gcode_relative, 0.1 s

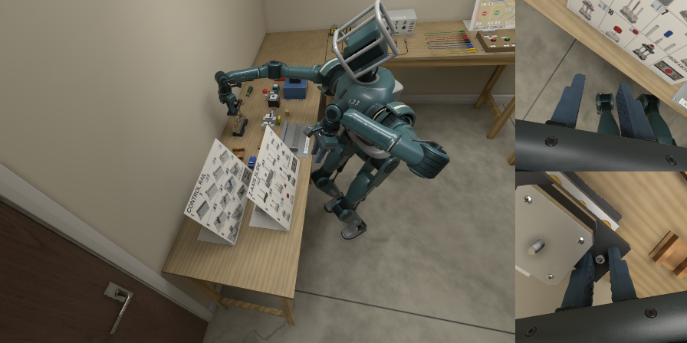R 563 -447 1013, -3 -4 -100, -33 94 -3, 17. L 381 217 1160, 30 -6 -95, -19 -98 0, 35. Base. Camera 717 807 1912, -11 -64 -76, -92 35 -16

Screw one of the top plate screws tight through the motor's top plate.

T1 G91 G1 X1.0 Y1.4 Z3.2 A0.1 B0.2 C4.0 S16.8
